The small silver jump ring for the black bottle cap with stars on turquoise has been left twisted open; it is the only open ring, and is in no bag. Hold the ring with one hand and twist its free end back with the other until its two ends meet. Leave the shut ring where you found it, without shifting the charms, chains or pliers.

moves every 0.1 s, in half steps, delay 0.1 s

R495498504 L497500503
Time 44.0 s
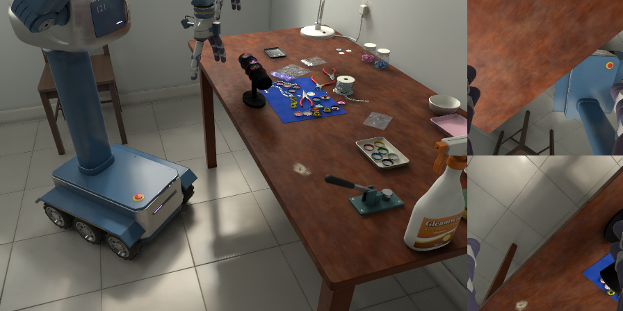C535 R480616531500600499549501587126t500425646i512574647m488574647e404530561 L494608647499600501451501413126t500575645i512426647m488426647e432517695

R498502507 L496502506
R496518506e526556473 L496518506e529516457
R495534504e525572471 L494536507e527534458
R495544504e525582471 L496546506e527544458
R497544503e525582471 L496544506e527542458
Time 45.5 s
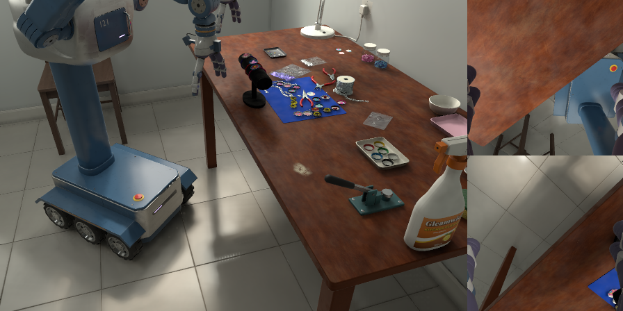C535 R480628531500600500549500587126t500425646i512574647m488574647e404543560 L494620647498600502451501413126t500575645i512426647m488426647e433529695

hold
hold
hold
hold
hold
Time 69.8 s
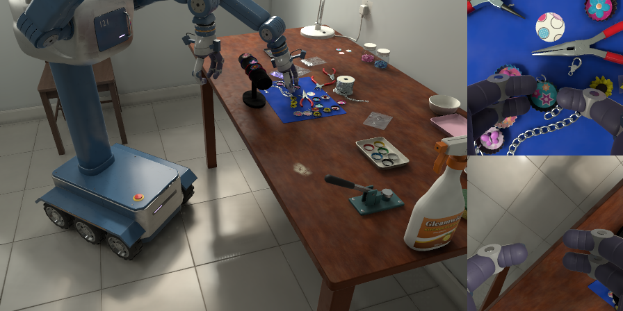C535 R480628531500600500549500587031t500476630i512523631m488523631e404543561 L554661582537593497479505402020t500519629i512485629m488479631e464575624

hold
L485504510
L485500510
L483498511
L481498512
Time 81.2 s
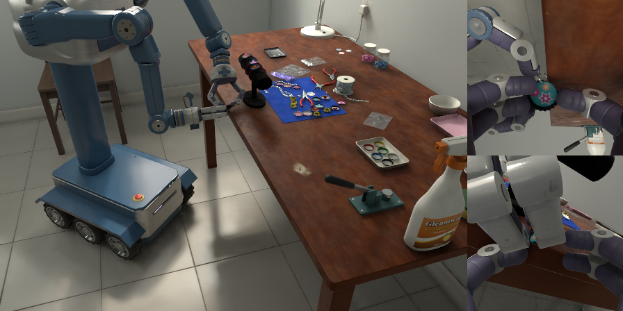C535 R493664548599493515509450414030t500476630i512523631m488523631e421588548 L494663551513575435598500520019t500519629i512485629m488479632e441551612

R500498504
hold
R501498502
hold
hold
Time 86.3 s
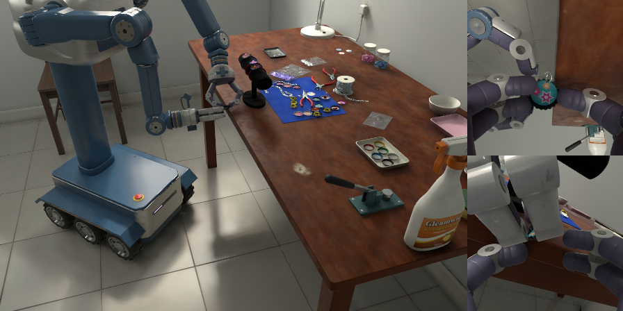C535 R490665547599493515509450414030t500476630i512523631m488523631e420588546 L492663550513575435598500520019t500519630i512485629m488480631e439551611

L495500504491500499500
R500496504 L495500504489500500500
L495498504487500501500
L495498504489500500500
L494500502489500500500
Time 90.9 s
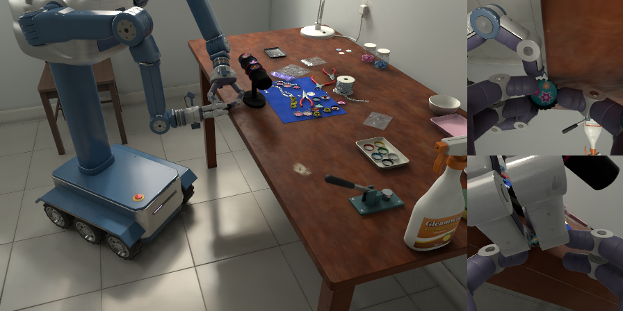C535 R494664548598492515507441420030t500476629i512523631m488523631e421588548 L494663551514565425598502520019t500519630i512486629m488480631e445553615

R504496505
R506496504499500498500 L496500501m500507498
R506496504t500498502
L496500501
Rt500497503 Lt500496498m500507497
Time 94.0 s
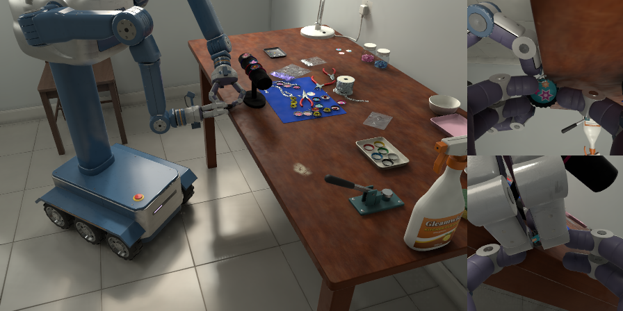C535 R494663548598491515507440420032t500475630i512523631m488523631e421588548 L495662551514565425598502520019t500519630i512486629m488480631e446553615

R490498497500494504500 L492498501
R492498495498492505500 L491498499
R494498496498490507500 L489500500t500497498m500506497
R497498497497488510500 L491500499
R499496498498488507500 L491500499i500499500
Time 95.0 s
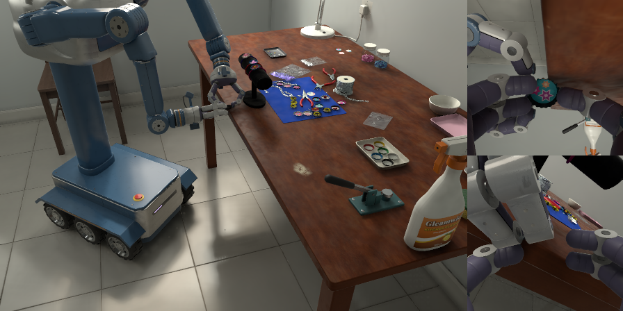C535 R492663547596499526521440423037t500472630i512526631m488526631e419583541 L494663551514565425598502520019t500519630i512485630m488480631e445553614

Lt500495497
hold
hold
L494496500
hold
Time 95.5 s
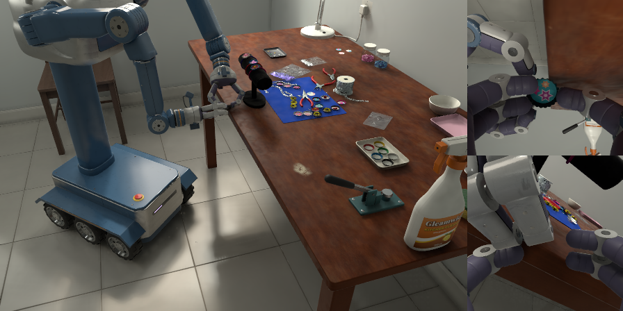C535 R492663547597499526521440423037t500472630i512526631m488526631e419583541 L494663551514565425598502520019t500519630i512486629m488480631e445554614

hold
hold
L494498502
Lt500496499m500507497
hold
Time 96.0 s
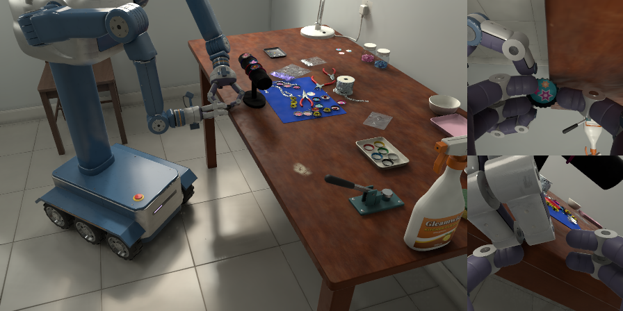C535 R492663547597499526521440423037t500472630i512526631m488526631e419583541 L494662551514565425598502520019t500519630i512486629m488480631e445553614

hold
Li500499500
hold
Lt500497498
Lm500506497
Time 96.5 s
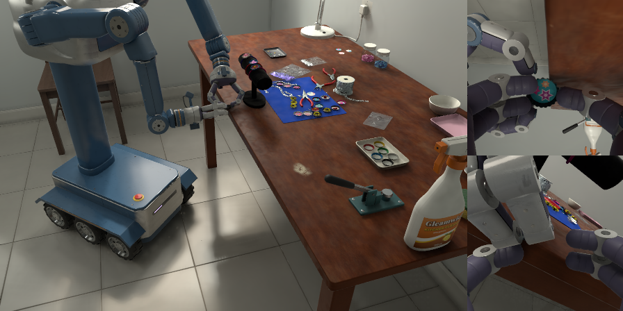C535 R492663547597499526521440423037t500472630i512526631m488526631e419583541 L494662551514565425598502520019t500519631i512485630m488480631e445553614

hold
hold
Lt500496498
R494498502 Lt500496497
R475500497
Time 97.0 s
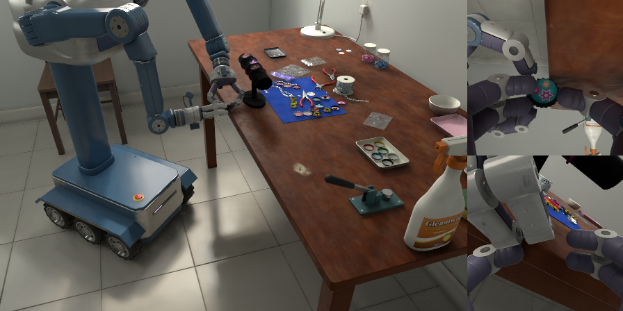C535 R492663547597499526521440423037t500472630i512526631m488526631e419583541 L494662551514565425598502520019t500519630i512485630m488480631e445553614

R455500487501500502500
R445502485506506511500 Li500501500m500507497
R450502487513512523500 Lt500495498
R454504492516516530500
R455506489516516532500
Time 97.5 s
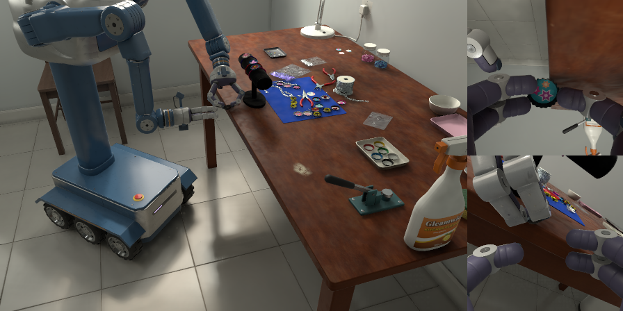C535 R483664543597506522522445419037t500472630i512526631m488526631e417579538 L494662551514565425598502520019t500519630i512485630m488480631e445553614

R456512487516516530500
R458514484516518530500
R461516487516518530500
R462520489516518532500
R465522487516516532500
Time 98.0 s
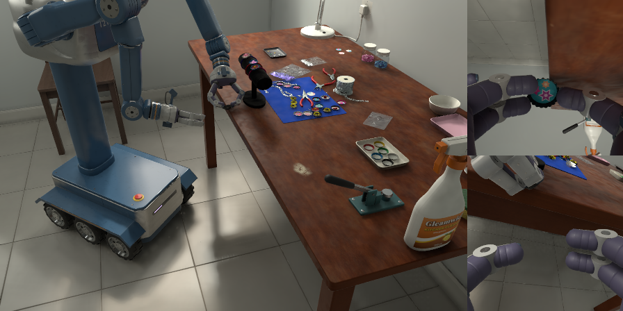C535 R472668539595531510521464409037t500472630i512526631m488526631e415569541 L494662551514565425598502520019t500519630i512486629m488480631e445553614

R471522485516516532500
R476522488516518532500 Lt500496498i500499500m500506497
R477524491516518532500
R483520494516518530500
R486516492516518532500
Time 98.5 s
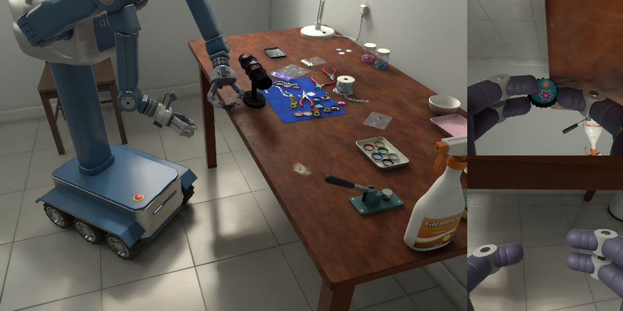C535 R465675536583555503514484402037t500472630i512526631m488526631e413562544 L494662551514565425598502520019t500519630i512485630m488480631e445553614

R492510495516516532500
R493506498516516530500
R496502501510510520500 Li500501500
R499498503504504509500
hold
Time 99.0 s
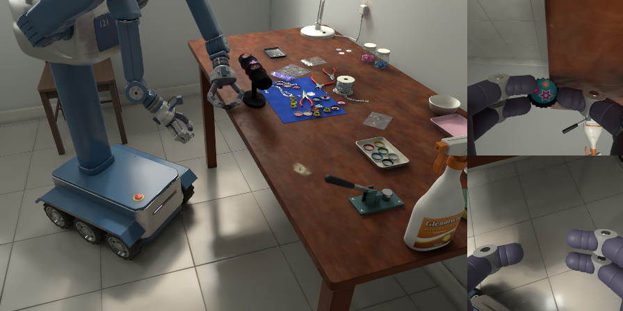C535 R463679534567574501502500400037t500472630i512526631m488526631e411555550 L494662551514565425598502520019t500519630i512485630m488480631e445553614

hold
R497500503
hold
L494496500
L492492501
R497498503 L492486501504502500500
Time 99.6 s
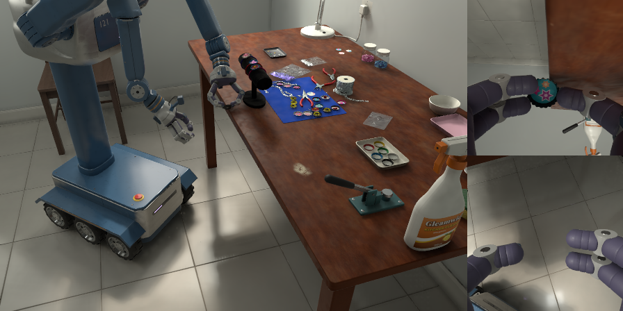C535 R463679534566575501502500400037t500472630i512526631m488526631e411555550 L494662551514565425598502520019t500519630i512486629m488480631e445553614

L493482505513502501500
L494480513522502502500i500499500
L491482527522502502500
L487488539518504502500
L482494548513508501500
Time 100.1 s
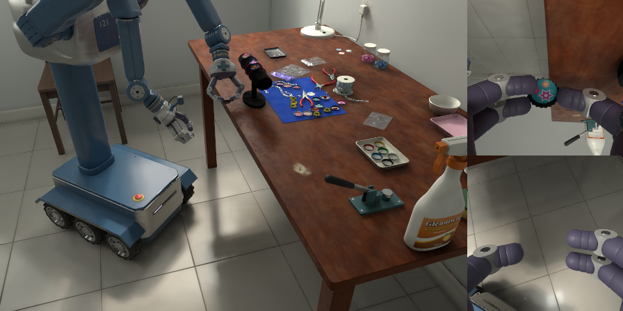C535 R463679534566575501502500400037t500472630i512526631m488526631e411555550 L493658555512575435598500519019t500519630i512485630m488480631e440548614

L480494555511514502500
L477494558510522503500i500501500
L477492564511526502500t500495497m500507497
L478492566511528500500t500494497i500502499m500508497
L480492565513528499500t500493496
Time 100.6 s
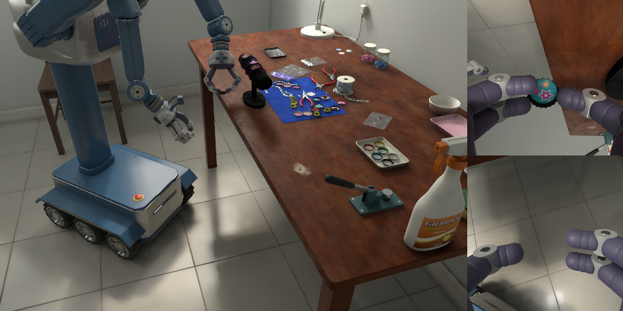C535 R463679534566575501502500400037t500472630i512526631m488526631e411555550 L489657570501581442600500502019t500519630i512486629m488480631e443542624

L481492567515530499500i500502499m500509496
L485490568515530499500t500492496i500502499
L487490567516528498500t500492496i500502499m500511495
L488490569516528496500
L490490570516528496500t500493496m500510495
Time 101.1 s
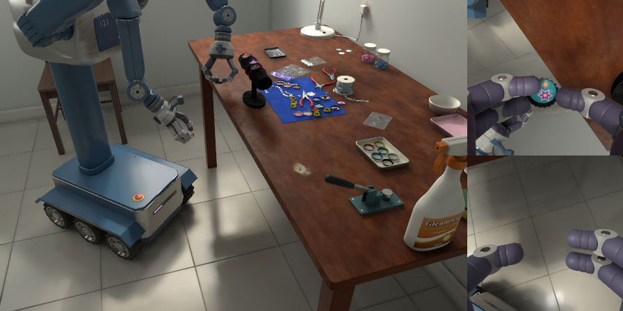C535 R463679534566575501502500400037t500472630i512526631m488526631e411555550 L486655587489588453597500477017t500518630i512488628m488479632e447537639

L496488570518528495500t500494497i500499501m500509496
L500488568517528494500t500495497
L508488566517528494500i500498501m500508496
L515488567519528493500
L523490566518528491500t500496497
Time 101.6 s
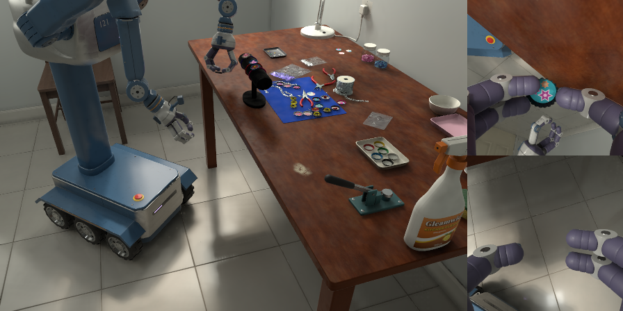C535 R463679534566575501502500400037t500472630i512526631m488526631e411555550 L486653605483594469588500452018t500518630i512487629m488479632e449534653

L530490561517528489500t500496498
L538490560517528489500
L546490553517526489500t500495498m500509496
L552490547517526489500t500494497i500501500
L555492539515528488500t500493497m500510496
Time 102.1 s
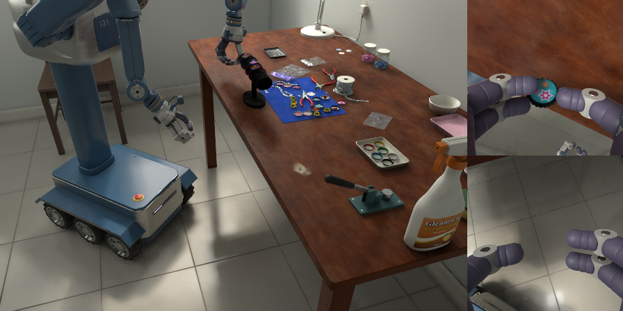C535 R463679534566575501502500400037t500472630i512526631m488526631e411555550 L496651619487598486574500433018t500519630i512487629m488480631e451535661

L561492530514528486500
L561494520514526486500
L566492509514526486500
L564494499511526485500t500495497m500509496
L562494489511528483500i500499500m500508496
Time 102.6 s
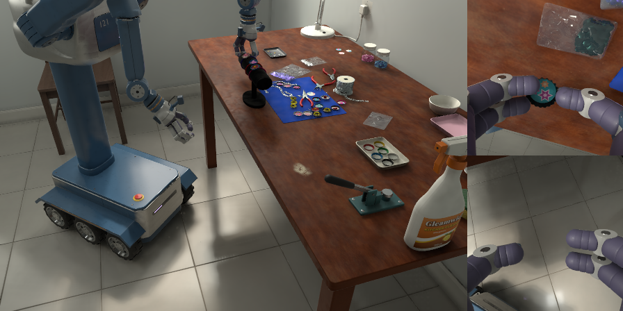C535 R463679534566575501502500400037t500472630i512526631m488526631e411555550 L513649625496600500555502417017t500518630i512487629m488479632e455539658

L562494483509528484500t500497498
L559496475509526484500i500498501m500507497
L558496467507526485500t500498499i500498501m500506497
L553496460507526485500m500507497
L548496456505526485500
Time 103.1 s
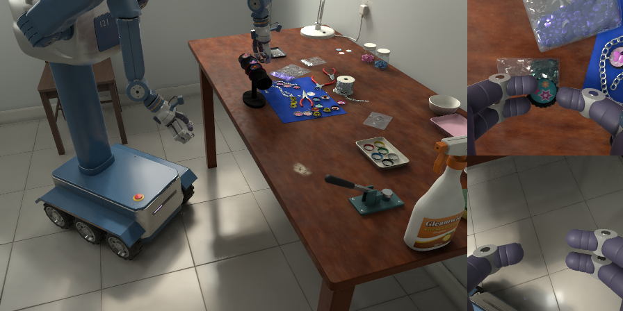C535 R463679534566575501502500400037t500472630i512526631m488526631e411555550 L530648618510599507533503406019t500519630i512486630m488480631e458545647

L542498454504526483500t500496498
L539498451504528483500t500496498
L536502448503528484500
L533506447503526486500
L529512446501526487500
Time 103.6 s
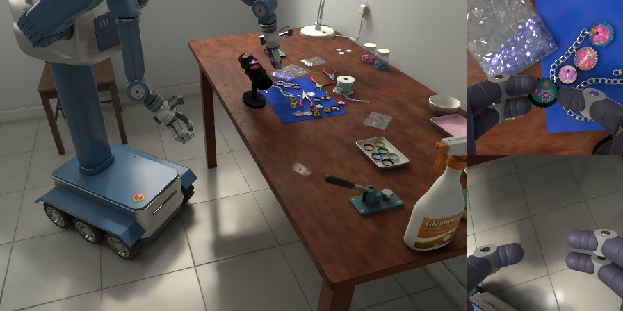C535 R463679534566575501502500400037t500472630i512526631m488526631e411555550 L542649604524597506510504401019t500519631i512485630m488480631e459553636

L525516448501526487500t500495497i500501499
L522518451499528487500
L519520454499528492500
L515520460498526494500m500507497
L511520466499524496500m500506497
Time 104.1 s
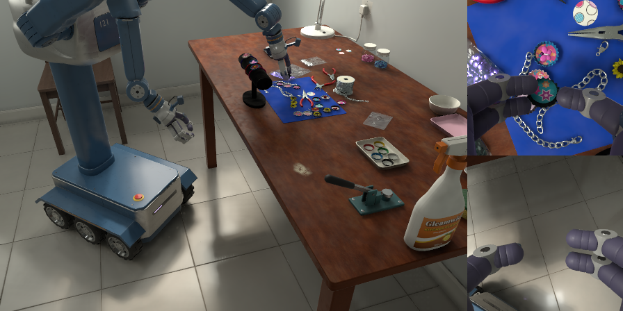C535 R463679534566575501502500400037t500472630i512526631m488526631e411555550 L550654590533594500486505401019t500519630i512486629m488480631e461563628

L507518474499520496500
L500520478499514498500
L495516487500508500500
L492510497
hold
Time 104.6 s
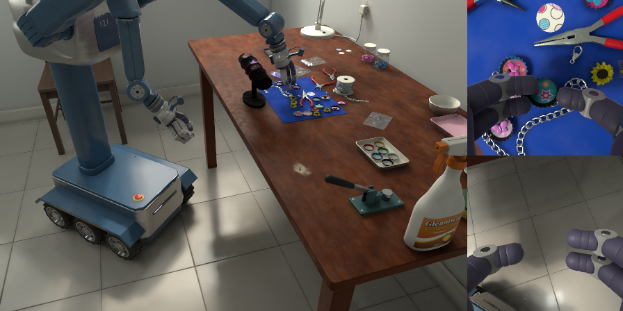C535 R463679534566575501502500400037t500472630i512526631m488526631e411555550 L552659583534594496473505404019t500519630i512486629m488480631e463572625

L491496505499500498500
hold
hold
L489508506
L491516505
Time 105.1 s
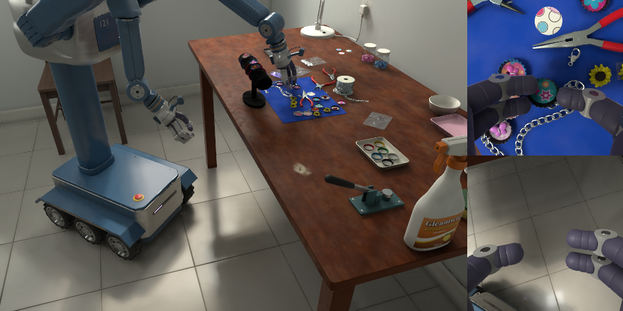C535 R463679534566575501502500400037t500472630i512526631m488526631e411555550 L553659583535594495473505404019t500519630i512486629m488480631e463572625

L489520506
L489516506
L488512507
L486508508
L486504508501500502500
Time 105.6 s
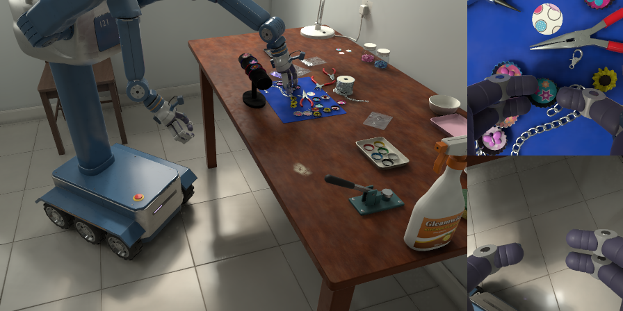C535 R463679534566575501502500400037t500472630i512526631m488526631e411555550 L553662583535594495473505404019t500519630i512486629m488480631e464575624

Lt500497498m500505498
L485506510t500499499m500502499
Lt500501500i500499500m500499500
Lt500503500i500496500m500496500
Lt500504500
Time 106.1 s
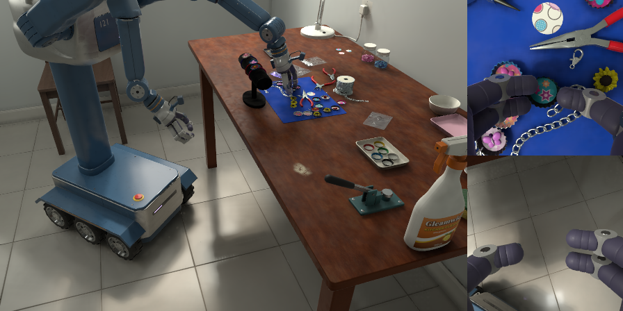C535 R463679534566575501502500400037t500472630i512526631m488526631e411555550 L553663583535594495473505404019t500519630i512486629m488480631e464575624

Li500495501m500499500
Li500496501
hold
Li500498501
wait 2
Li500499500m500501499
hold
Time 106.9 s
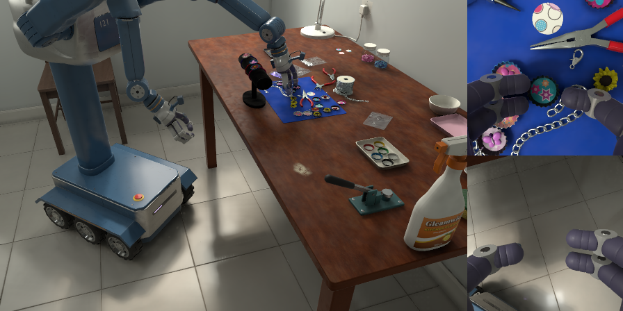C535 R463679534566575501502500400037t500472630i512526631m488526631e411555550 L553663583535594495473505404027t500523630i512479630m488479630e464575624

hold
L486504508
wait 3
L483500513
L483492513
L484478515
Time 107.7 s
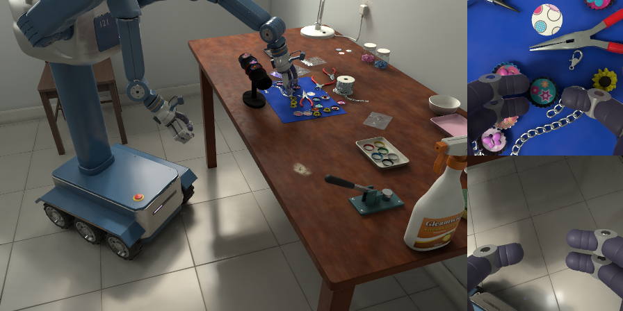C535 R463679534566575501502500400037t500472630i512526631m488526631e411555550 L553662583535594495473505404027t500523630i512479630m488479630e464575625

L481466518501502502500
L478458527504508505500
L476454537506514511500
L469456548508520516500
L463462555512526519500
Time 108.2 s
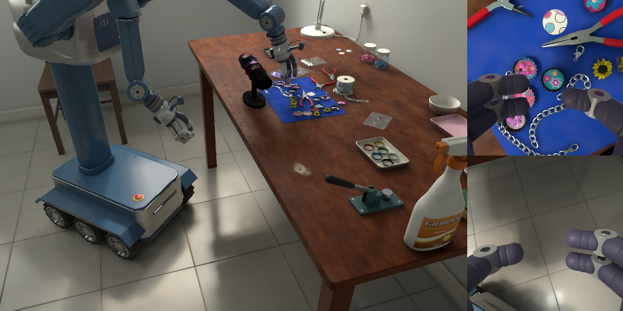C535 R463679534566575501502500400037t500472630i512526631m488526631e411555550 L552653587532595495468506406027t500523630i512479630m488479630e463566628

L461464562512530521500
L462464564512532521500
L462460564512534519500
L463458561509536518500
L464456557505536513500
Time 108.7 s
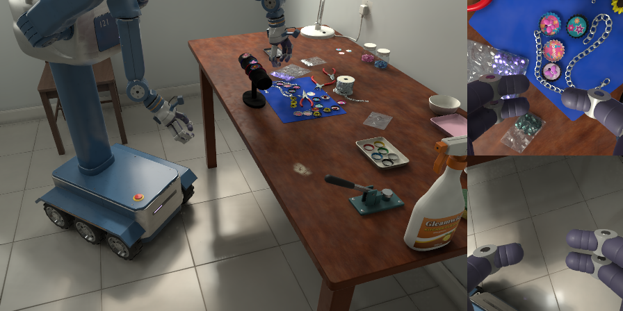C535 R463679534566575501502500400037t500472630i512526631m488526631e411555550 L543643601515599498442507419027t500523630i512479630m488479630e462556637

L463458555503536507500
L456466553504538505500
L447472552504540505500
L437480548505538507500
L432486541505538507500
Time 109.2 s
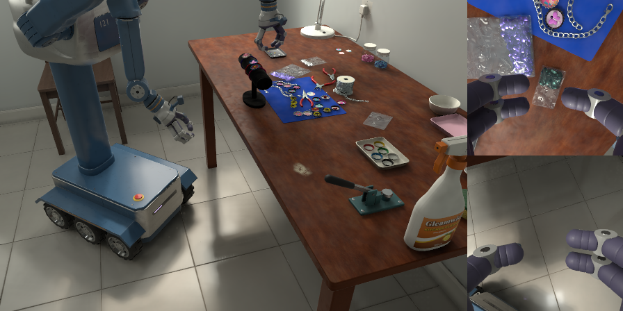C535 R463679534566575501502500400037t500472630i512526631m488526631e411555550 L533634615507600498418504444027t500523630i512479630m488479630e457543649

L429492533503538507500
L431494526503536507500t500494499i500505500m500505500
L429496522500538506500
L430496518500538506500
L428494514500540504500t500499499i500501499m500501499
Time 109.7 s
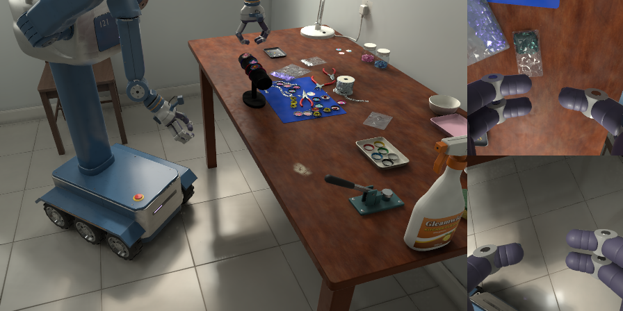C535 R463679534566575501502500400037t500472630i512526631m488526631e411555550 L516632623501600499403501475020t500519629i512482630m488482630e448533658

L432496513497538503500t500494496i500505497m500505497
L434500512498538505500t500500499i500502499m500502499
L434506512498538505500t500495497i500506498m500506498
L433514510498538505500t500500501i500500501m500500501
L433520508498538507500t500502502i500498502m500498502
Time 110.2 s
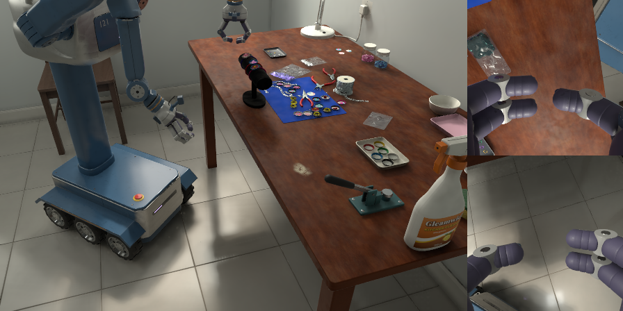C535 R463679534566575501502500400037t500472630i512526631m488526631e411555550 L499633625497600497401497511012t500515627i512486629m488486629e440527665

L430526507499538509500t500503503
L430528503499538509500
L425530499497538508500
L419530496497538508500
L417532495496538506500
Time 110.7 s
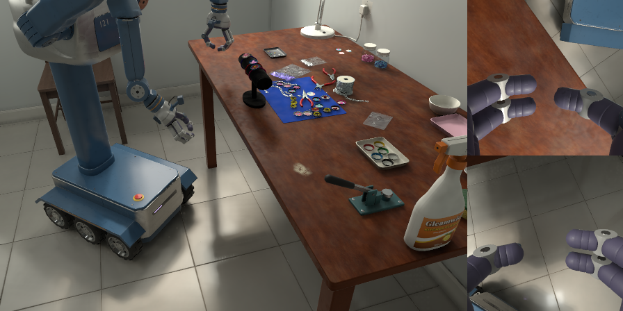C535 R463679534566575501502500400037t500472630i512526631m488526631e411555550 L481640626490599498410492544015t500517629i512484630m488484630e436524663

L421530494496538506500
L430528496495538504500
L437528498494540502500
L441536501494540502500
L444546504496536506500
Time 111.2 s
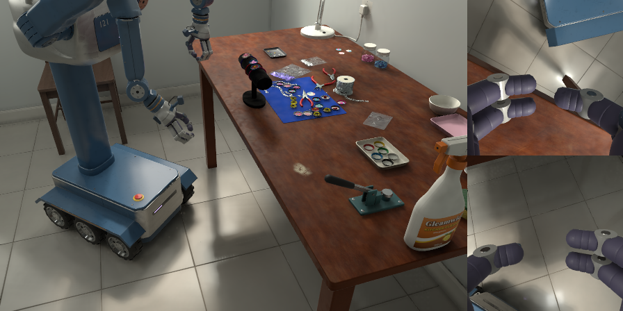C535 R463679534566575501502500400037t500472630i512526631m488526631e411555550 L462648625486599499432490572015t500517629i512484630m488484630e429522650

L438562511499534513500
L429572516503532518500
L424576525504530522500
L423572527504528522500
L423572529504530522500
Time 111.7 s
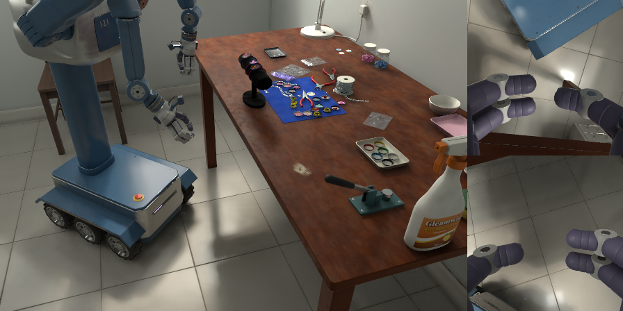C535 R463679534566575501502500400037t500472630i512526631m488526631e411555550 L445664629475597506457483589015t500517629i512484630m488484630e433530632

L430570529502532523500
L439572521500532522500
L449580513497534520500
L458590503493534520500
L462598495490532519500
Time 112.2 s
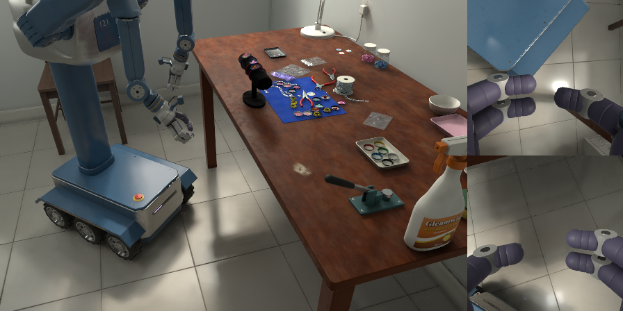C535 R463679534566575501502500400037t500472630i512526631m488526631e411555550 L430684636460590518488475596015t500517629i512484630m488484630e446551617

L468602489489532515500
L474602482485530512500
L485602471483530506500
L497598465481528501500
L505594456479528495500
